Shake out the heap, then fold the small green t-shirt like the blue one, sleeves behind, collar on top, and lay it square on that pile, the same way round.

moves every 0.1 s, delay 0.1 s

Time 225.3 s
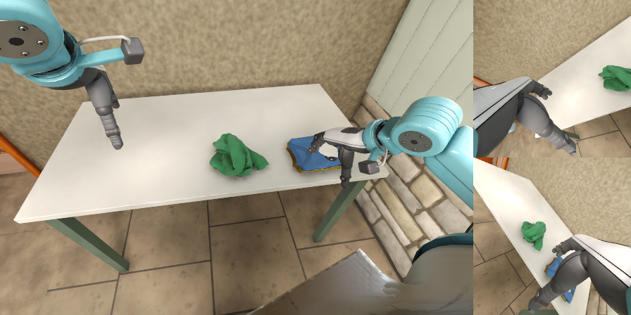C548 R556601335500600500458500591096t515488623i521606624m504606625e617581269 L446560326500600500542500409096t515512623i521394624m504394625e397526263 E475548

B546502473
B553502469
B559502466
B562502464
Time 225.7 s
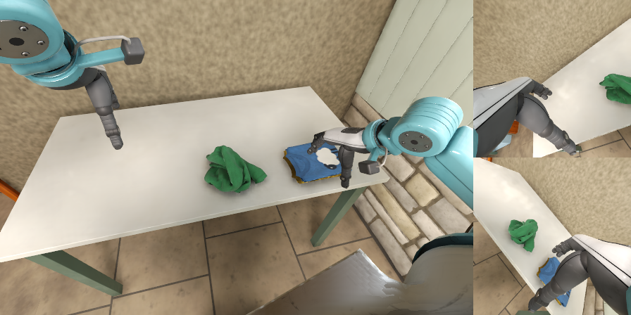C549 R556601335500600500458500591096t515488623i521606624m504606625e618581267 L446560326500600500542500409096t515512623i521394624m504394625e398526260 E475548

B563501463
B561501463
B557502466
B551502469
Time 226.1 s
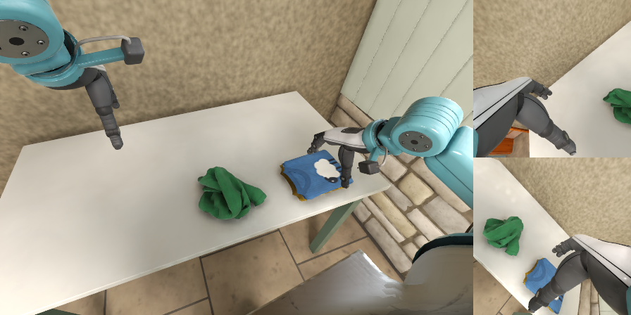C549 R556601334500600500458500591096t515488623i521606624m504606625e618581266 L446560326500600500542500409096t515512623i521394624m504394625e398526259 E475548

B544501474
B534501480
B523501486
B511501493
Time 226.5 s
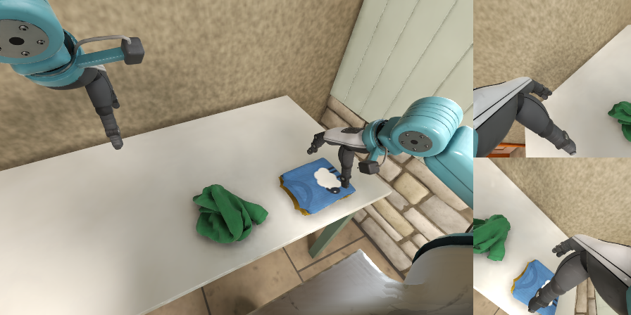C549 R556601334500600500458500591096t515488623i521606624m504606625e617581267 L446560326500600500542500409096t515512623i521394624m504394625e397526261 E475548

hold
hold
hold
hold
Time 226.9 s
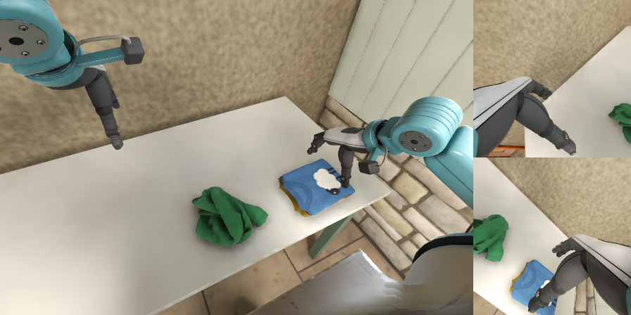C549 R556601335500600500458500591096t515488623i521606624m504606625e617581269 L446560326500600500542500409096t515512623i521394624m504394625e396526264 E475548

hold
hold
hold
E503501
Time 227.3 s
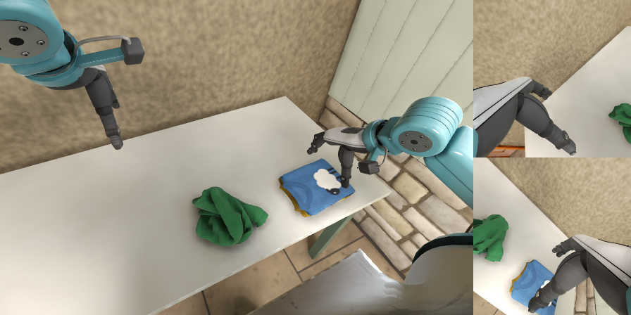C549 R556601334500600500458500591096t515488623i521606624m504606625e617581268 L446560326500600500542500409096t515512623i521394624m504394625e397526264 E475548

E520504
E545509
E562513
E560513
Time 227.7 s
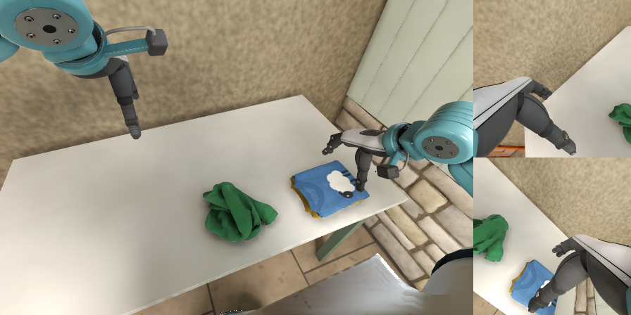C550 R567601328500600500468500595096t515488623i521606624m504606625e620580255 L457560332500600500531500405096t515512623i521394624m504394625e401526275 E481549

hold
hold
hold
hold
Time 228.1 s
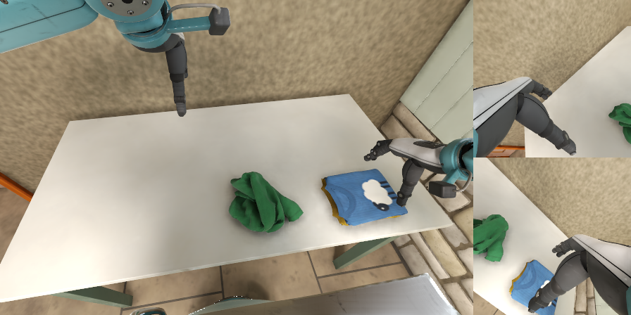C552 R583600315500600500485500599096t515488623i521606624m504606625e622580235 L475559338500600500515500401096t515512623i521394624m504394625e410525292 E491552

hold
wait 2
R496501501500497500500t500504501i500497501m500496500
R492503502500494500500t500509501i500491501m500491500
R488506504500491500500t500511501i500489501m500488500
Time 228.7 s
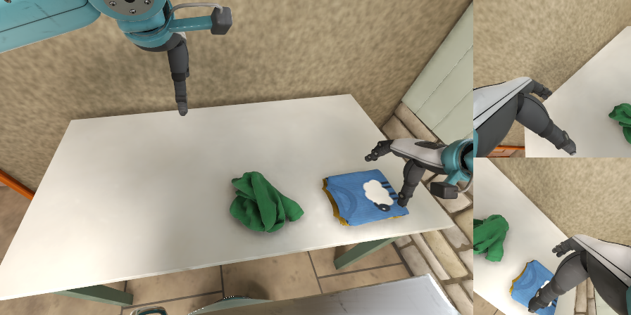C552 R582600315500600500484500599096t515489623i521605624m504606625e622579235 L475559338500600500515500401096t515512623i521394624m504394625e410525292 E491552

R484509505500488500500t500512500i500488500m500488500
R481513505500484500500t500512500i500489500m500488500
R478517506500482500500t500512500i500489500m500488500
R478522506500481500500t500513500i500489500m500488500
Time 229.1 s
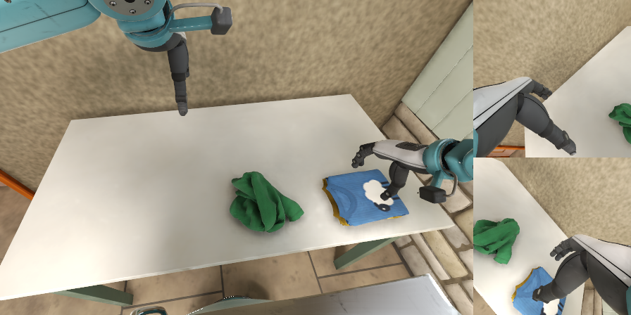C552 R576604317500600500466500594073t515503624i521590626m504591625e624578238 L475559338500600500515500401096t515512623i521394624m504394625e410525292 E491552

R478525506500480501500t500506500i500491500m500494500
R479528506500480501500t500504500i500495500m500495500
R481530505501481501500t500503500i500497500m500496500
R482531504501481500500t500507499i500495499
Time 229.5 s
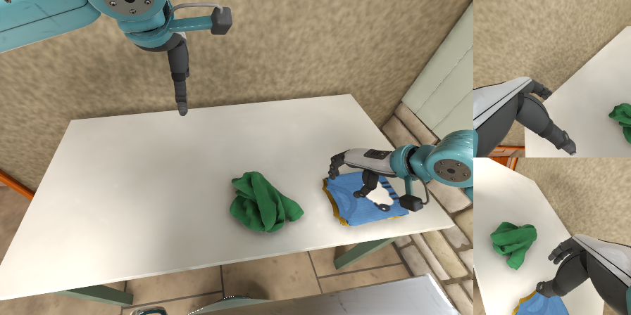C552 R566615320500600499440501580051t515513624i521579626m504581625e624577245 L475559338500600500515500401096t515512623i521394624m504394625e410525292 E491552

R482533504500481500500t500501500i500499500
R483535504500481500500t500505500i500496500m500498500
R484536503500481501500t500499500i500502500m500501500
R486539503500484501500t500499500m500501500
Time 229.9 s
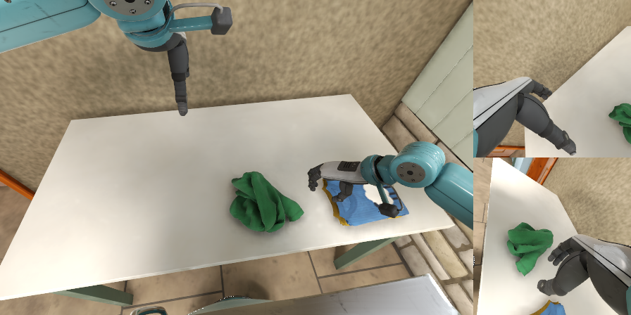C552 R558630322501600500420501560044t515517624i521576625m504577625e621581252 L475559338500600500515500401096t515512623i521394624m504394625e410525292 E491552

R487542502500488500500m500501500
R489541501500491500500
R491537501501493500500
R494529501501495500500
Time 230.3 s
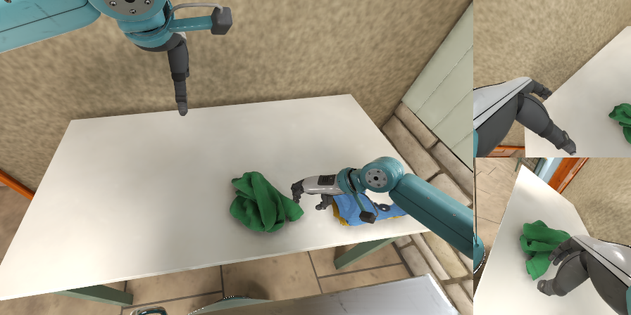C552 R553647323500600499410500543046t515517624i521577625m504578625e614589256 L475559338500600500515500401096t515512623i521394624m504394625e410525292 E491552

R497521501500496500500
R499511500
hold
R500500500
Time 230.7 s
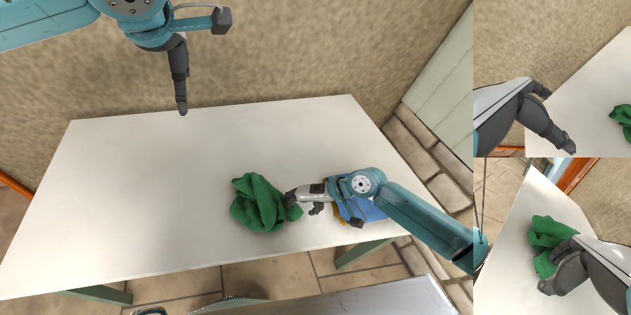C552 R551657323500600500407500537046t515517624i521577625m504578625e610593257 L475559338500600500515500401096t515512623i521394624m504394625e410525292 E491552

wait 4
R500501500
R500503500
R500505500
R500506500
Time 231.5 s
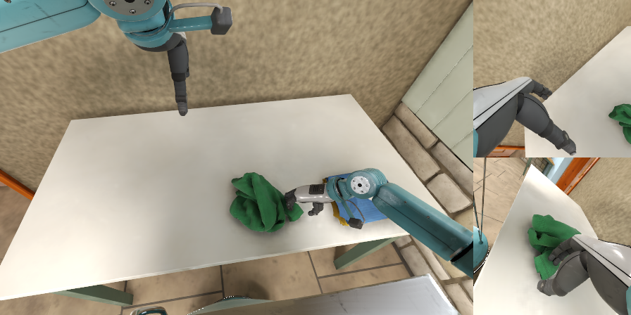C552 R551658323500600500407500537046t515517624i521578625m504578625e609593257 L475559338500600500515500401096t515512623i521394624m504394625e410525292 E491552

R500506500
R500506500
R500506500
R500505500
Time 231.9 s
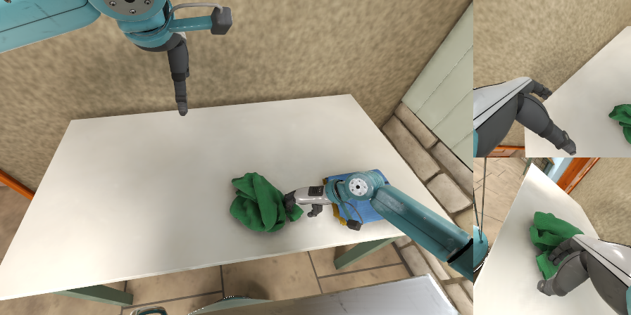C552 R551660323500600500407500537046t515517624i521577625m504578625e608594257 L475559338500600500515500401096t515512623i521394624m504394625e410525292 E491552

R500506500
R500507500
R500500500i500500501
hold
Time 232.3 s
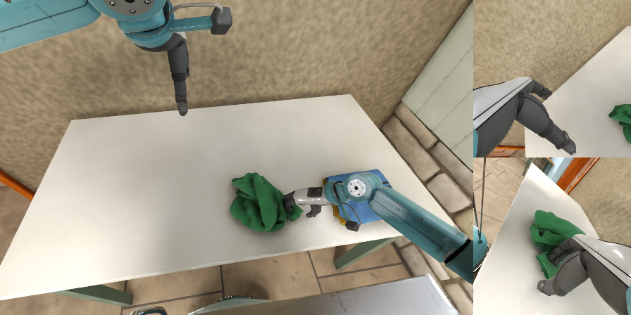C552 R551662323499600500407499537045t515517624i521576625m504577625e608595257 L475559338500600500515500401096t515512623i521394624m504394625e410525293 E491552

Ri500501501
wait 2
R501501500
Rt500502500i500497500m500498500
Rt500505500i500494500m500495500
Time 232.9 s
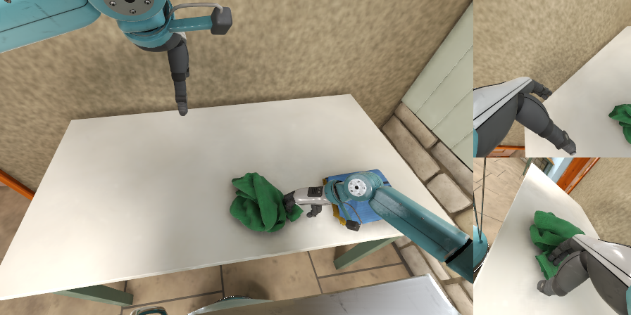C552 R551661323500600500407500537046t515516624i521577626m504577625e608594257 L475559338500600500515500401096t515512623i521394624m504394625e410525292 E491552

hold
Rt500504500i500493499m500495500
Rt500504500i500493499m500495500
R501501499i500494500m500495500
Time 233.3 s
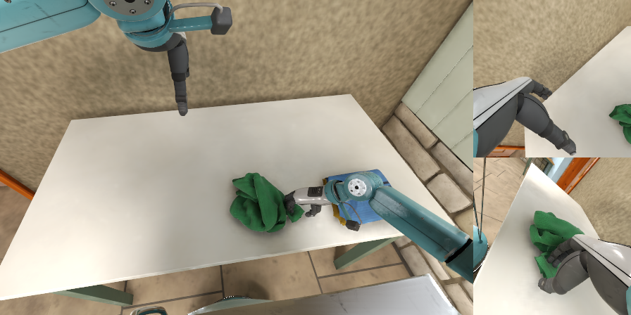C552 R551661323500600500407500537035t515521624i521570625m504572625e608594257 L475559338500600500515500401096t515512623i521394624m504394625e410525292 E491552

Rt500504500i500496500m500495500
Rt500504500i500496500m500495500
R500502500t500504500i500494500m500495500
Rt500504500m500495500
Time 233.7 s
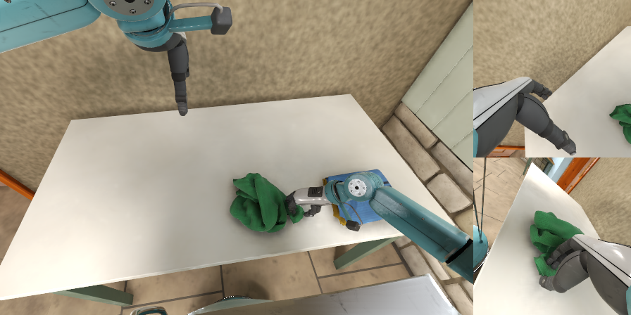C552 R551661323500600500407500537025t515525624i521565625m504566625e608594257 L475559338500600500515500401096t515512623i521394624m504394625e410525292 E491552

R500502500t500504500i500495500m500495500
Rt500504500i500494500m500495500
Rt500504500i500494500m500495500
R501503499t500505500i500494500m500495500
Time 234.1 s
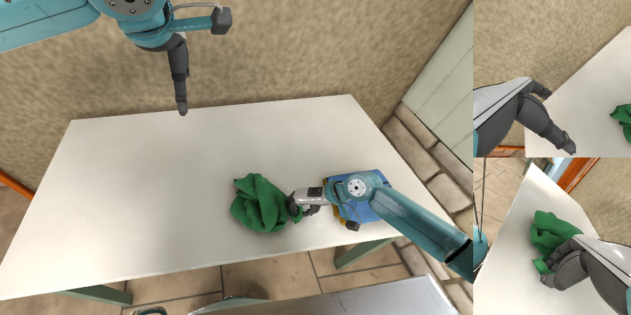C552 R551661323500600500407500537014t516530624i521559626m504560625e608594257 L475559338500600500515500401096t515512623i521394624m504394625e410525292 E491552

Rt500505500i500493500m500495500
Rt500505500i500493500m500495500
Rt499505500i500493499m500495500
Rt499505500i500494498m500494500
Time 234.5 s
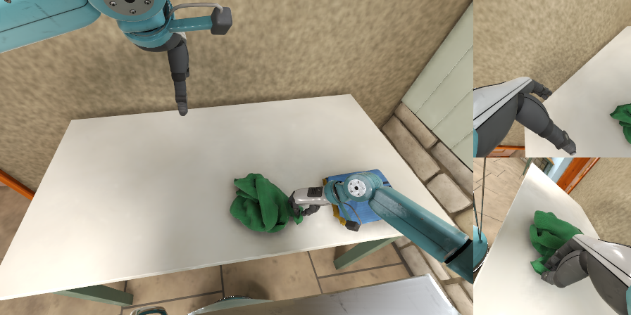C552 R551661323500600500407500537003t516535625i521552626m504554626e608594257 L475559338500600500515500401096t515512623i521394624m504394625e410525292 E491552

R501503500t500506500m500494500
Rt500503499i500498499m500497499
Rt501517494i499490496m500495497
R501503499t503531488i497483492m501491495
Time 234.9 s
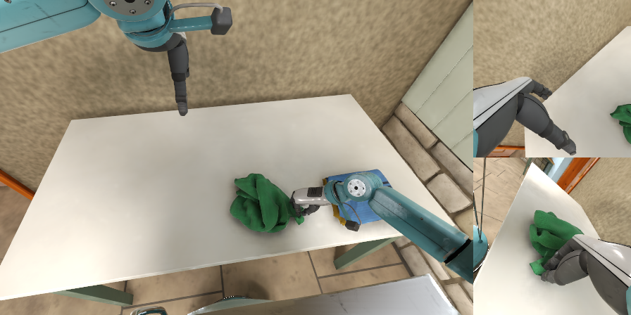C552 R551662323500600500407500537000t515534626i521548625m504549626e608594257 L475559338500600500515500401096t515512623i521394624m504394625e410525292 E491552

Rt505541480i496476487m501488493
hold
hold
Rt505539481i496476487
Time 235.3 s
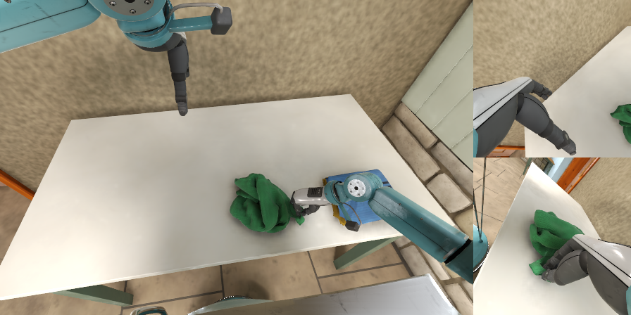C552 R551662323500600500407500537000t515536625i522549625m504546624e608595257 L475559338500600500515500401096t515512623i521394624m504394625e410525292 E491552

R500503500
hold
hold
hold
R500502500
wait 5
R500503500
hold
R500502500
hold
hold
hold
R499495500 L496500499500501500500t500496501i500505501m500505500
R498487501501500501500 L492500498500502500500t500490501i500510501m500511500
R497477503 L488501496501504500500t500489501i500512501m500512500
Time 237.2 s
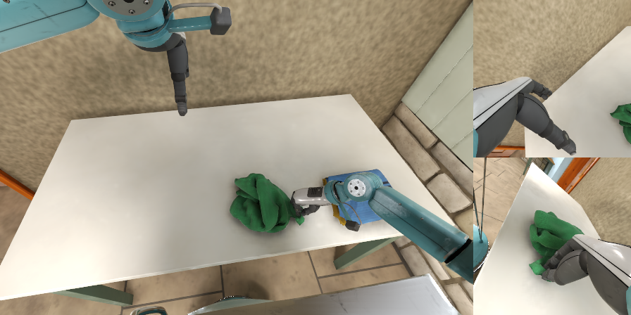C552 R551661323500600500407500537000t515536625i522549625m504547624e608594257 L475559338500600500514500401096t515511623i521396625m504395625e409525292 E491552

R495468504501500502500 L484501495501505500500t500487500i500512500m500512500
R493459505501500502500 L480502493501507500500t500488500i500511500m500512500
R492453505501500503500 L477503492502508500500t500496500i500502500m500502500
R491451505502501504500 L476505492502508500500t500484500i500510500m500506500
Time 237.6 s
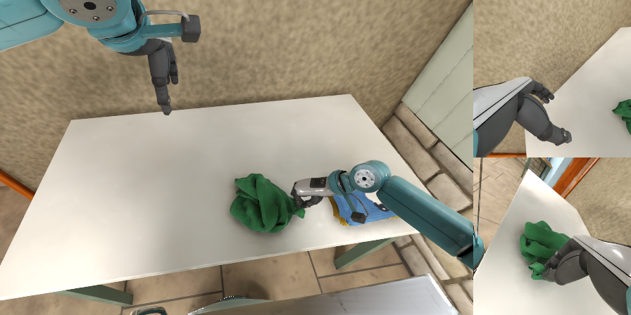C552 R549648325498600501407497537000t515536625i522549625m504547624e611591258 L468559336500600501506501400070t515496624i521411626m504410625e401527288 E491552

R489451505503502506500 L476505493501508500500t500497500i500503500
R488451506503503507500 L478505493501508500500t500489500i500507500
R487452506503504508500 L480506493501508500500t500504500i500498500
R485453505504504509500 L481507494501508500500
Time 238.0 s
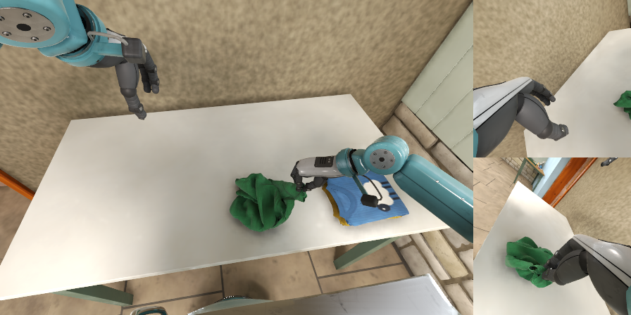C552 R544626327490599506409488539000t515536625i522549625m504547624e615586261 L458561333500600504494504400056t515487625i521417626m504415625e389531280 E491552

R483453505505504509500e497500506 L482508495501508500500i500498500
R482453505504504508500 L484508495502508499500
R481453506504504508500 L486508496502508499500
R481454506504504509500 L488508497502508500500
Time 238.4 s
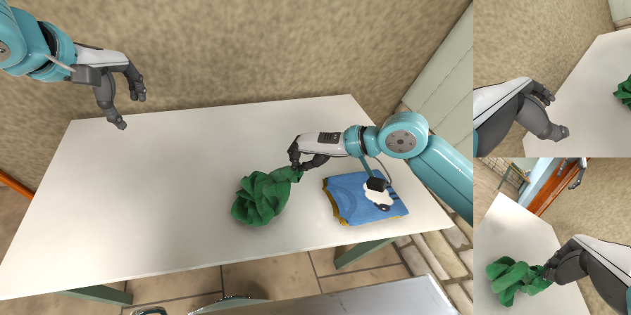C552 R536605330478597513414475544000t515537625i522549625m504546624e614585264 L450565330501600506482507402060t515491625i521416626m504416625e381535271 E491552

R482454505504504509500 L491509497501508500500
R482453505505504509500 L493509498501508500500
R482453505505504508500 L494510499502507499500
R483453505504504508500 L495511499502507499500
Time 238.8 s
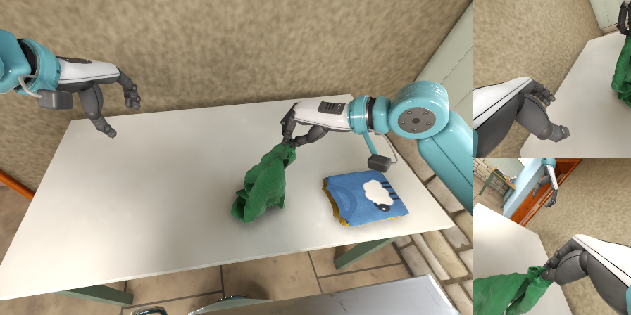C552 R528585332467592521421461547000t515537625i522549625m504546624e611585272 L446568329503600508470509405060t515491625i521416626m504416625e376538264 E491552

R485453505504504509500e484498524 L495512499502508499500
R487453505506504509500e484497523 L496513499502508498500
R488452504507504508500e484494524 L496515499502508498500
R488452504507504508500 L496516499502508499500
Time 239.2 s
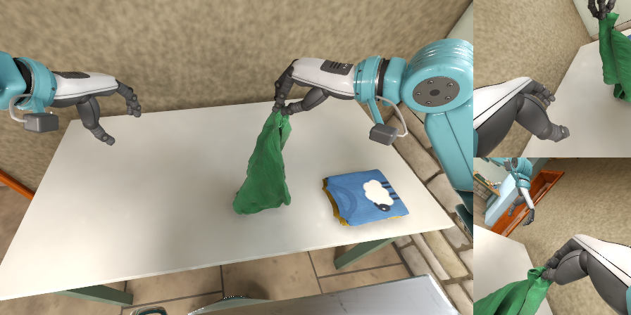C552 R521564335458586530429448548000t515537625i522549625m504546624e605583282 L444573329506599511460513409060t515491625i521416626m504416625e373541259 E491552

R488452504507504509500 L496516500502508498500
R488452504507504509500 L497517500502507498500
R488452504507504508500 L497519499503507499500e496504490
R489452504507504508500 L497520499503508499500
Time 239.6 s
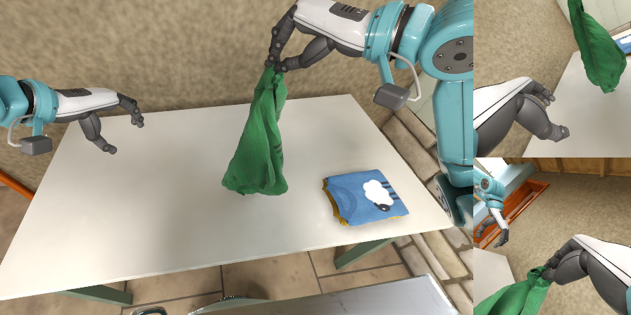C552 R515542337450576541439435546000t515537625i522549625m504546624e597578294 L443581329510599513450516415060t515491625i521416626m504416625e371545254 E491552

R490452504507504509500 L497520499502508498500
R490451504507504509500 L497521500502508498500
R490451504507504508500 L498522500502508499500
R490452504507505508500 L498523499502507499500
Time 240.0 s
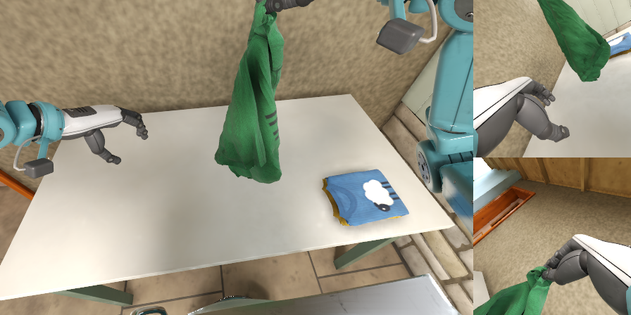C552 R510521339444565551451424542000t515537625i522549625m504546624e589569304 L442589329514598516440521423060t515491625i521416626m504416625e370547251 E491552

R491453503507505509500 L498522499502507498500
R493458502507504508500 L498520500502507499500
R495465502506503506500 L499517500502506499500
R496474503504502504500 L501513500501504499500
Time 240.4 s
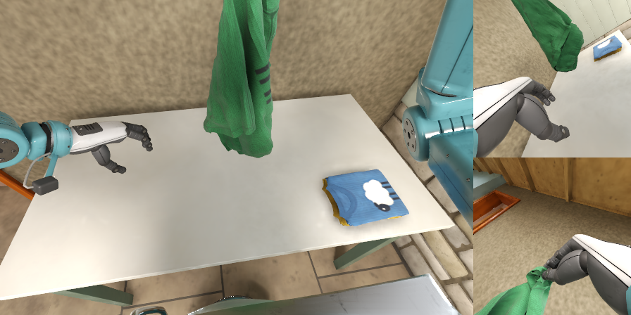C552 R507500341441553561463415537000t515537625i522549625m504546624e580558312 L441599329517597517432524430060t515491625i521416626m504416625e370550250 E491552

R497482502503501503500 L500509500501503499500
R499491501 L500505500
R500497500
R500499499500500501500
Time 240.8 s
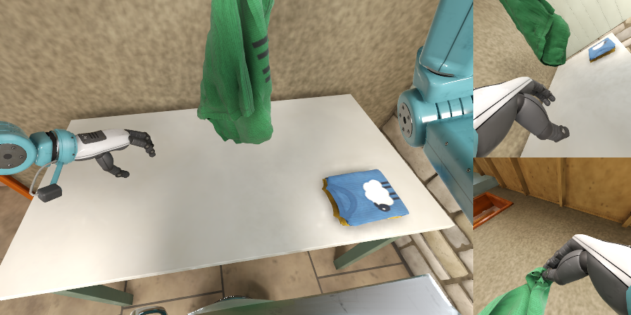C552 R505492342440547564467412534000t515537625i522549625m504546624e577554314 L441603329519597518430526434060t515491625i521416626m504416625e370552249 E491552

hold
hold
hold
E501495
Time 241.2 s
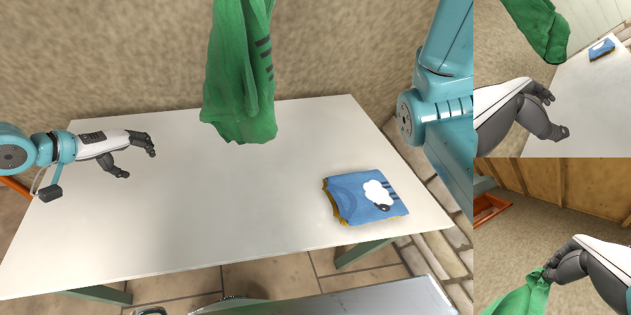C552 R505491342439547564468412534000t515537625i522549625m504546624e577554314 L441603329519597518430526434060t515491625i521416626m504416625e370552249 E491552

E504474
E508447
E511427
E511429
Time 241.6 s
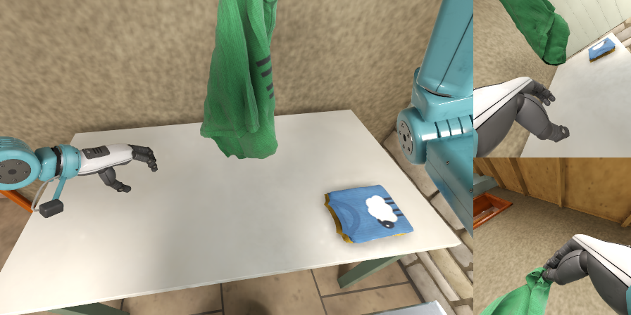C547 R507493340440547565468412534000t515537625i522549625m504546624e578556311 L443605328519597517429526435060t515491625i521416626m504416625e371554250 E492546

E507452
hold
hold
hold
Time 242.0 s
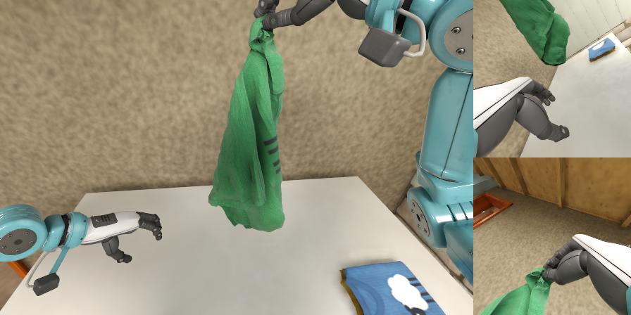C533 R511498338443547567469412535000t515537625i522549625m504546624e581560306 L446610328520597517426526438060t515491625i521416626m504416625e371559253 E494532

hold
hold
hold
R501552502500501500500e539531477
R501590501e566546456
